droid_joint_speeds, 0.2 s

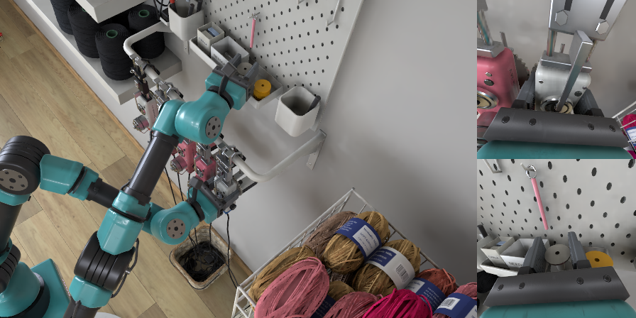R joints -37 50 29 -39 18 20, 807 88 1567, 90 42 11, 42 -91 1, 38. L joints -32 31 107 -130 60 129, 686 -41 1279, 99 15 -5, 15 -99 0, 56. Camera 363 -499 2321, 32 42 -85, 84 -54 6

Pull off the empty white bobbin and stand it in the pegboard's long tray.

[-0.01, 0.03, -0.08, 0.30, 0.11, -0.27, 0.99, 0.00, 0.00, 0.00, 0.00, 0.00, 0.00, 0.51]
